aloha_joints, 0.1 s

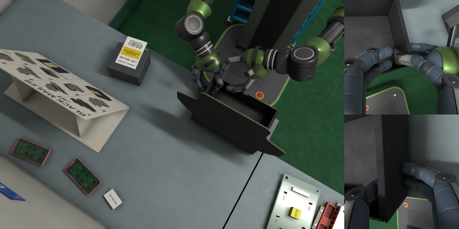R joints -2 -1 84 64 -70 68, 530 -69 833, 38 32 -87, 4 -94 -33, 5, tips 0 -13 144, 12 8 143, -12 10 145. L joints -13 -3 99 64 -73 69, 510 -22 928, 44 -45 -78, -32 -89 33, 28, tips 0 23 146, 12 -22 147, -12 -22 147. Torso joints 715. Base. Camera 964 34 1812, -28 -16 -95, -52 85 1
[-0.224, -0.056, 1.735, 1.118, -1.277, 1.203, 0.22, 0.000, 0.023, 0.146, 0.012, -0.022, 0.147, -0.012, -0.022, 0.147, -0.036, -0.017, 1.469, 1.119, -1.217, 1.183, 0.04, 0.000, -0.013, 0.144, 0.012, 0.008, 0.143, -0.012, 0.010, 0.145, 0.715, 0.000, 0.000, 0.000]

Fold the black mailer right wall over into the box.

[-0.222, -0.063, 1.748, 1.102, -1.280, 1.211, 0.22, 0.000, 0.023, 0.145, 0.012, -0.022, 0.147, -0.012, -0.022, 0.147, -0.055, 0.022, 1.418, 1.132, -1.213, 1.168, 0.00, 0.000, 0.003, 0.136, 0.012, -0.005, 0.137, -0.012, 0.000, 0.141, 0.715, 0.000, 0.000, 0.000]
